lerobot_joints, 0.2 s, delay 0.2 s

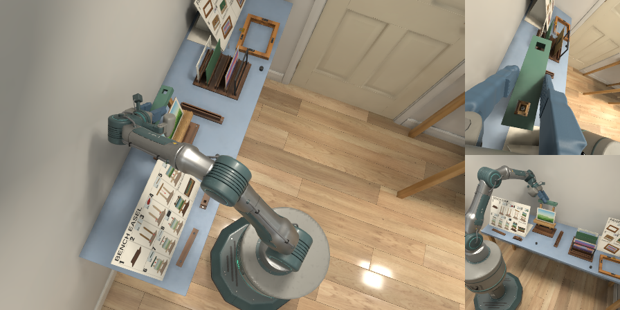R joints 34 36 77 -48 75 -90, 454 -496 318, -42 -59 -69, -90 38 22, 42. Torso joints 130. Base. Camera 336 101 1525, -10 -33 -94, -99 5 9
{"j1.pos": 33.6, "j2.pos": 35.6, "j3.pos": 77.4, "j4.pos": -48.2, "j5.pos": 75.3, "j6.pos": -89.7, "grip.pos": 47, "t1.pos": 129.7, "forward.pos": 0.0, "left.pos": 0.0, "turn_left.pos": 0.0}

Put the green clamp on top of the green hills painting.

{"j1.pos": 33.6, "j2.pos": 36.0, "j3.pos": 80.3, "j4.pos": -49.0, "j5.pos": 73.0, "j6.pos": -87.1, "grip.pos": 36, "t1.pos": 129.7, "forward.pos": 0.0, "left.pos": 0.0, "turn_left.pos": 0.0}
